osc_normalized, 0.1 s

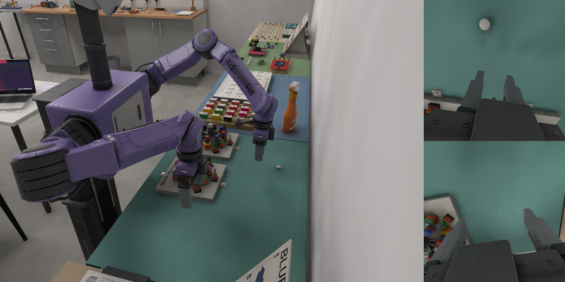R 401 -173 146, 2 0 -100, 0 -100 0, 94. L 553 166 78, -1 0 -100, 0 -100 0, 35. Base. Camera 638 -798 732, -23 82 -53, 96 27 -1

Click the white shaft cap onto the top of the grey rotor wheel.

[0.000, 0.000, 0.000, 0.000, 0.000, 0.000, -1.00, 0.104, 0.042, -0.067, 0.000, 0.000, 0.000, 0.26, 0.000, 0.000, 0.000]
